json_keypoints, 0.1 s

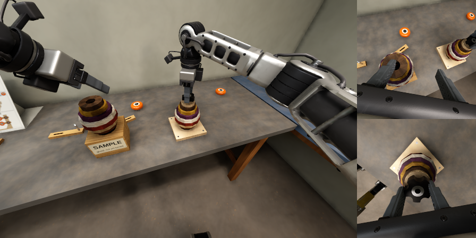R 550 -94 183, 0 0 -100, 93 -36 0, 45. L 451 196 297, 60 -23 -77, -36 -93 0, 82. Base. Head -6 43. Camera 122 -9 461, 73 -8 -68, -11 -99 0
{"right": {"points": [549.6, -93.8, 303.3, 519.2, -82.3, 183.3, 580.2, -105.8, 183.4]}, "left": {"points": [379.1, 223.9, 389.1, 432.5, 149.0, 296.8, 469.4, 243.9, 297.3]}, "base": [0.0, 0.0, 0.000], "head": [-0.105, 0.750]}

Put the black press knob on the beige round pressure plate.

{"right": {"points": [549.6, -93.7, 300.0, 524.4, -84.2, 180.0, 575.1, -103.7, 180.0]}, "left": {"points": [379.1, 223.8, 389.2, 432.5, 148.9, 296.9, 469.4, 243.8, 297.3]}}
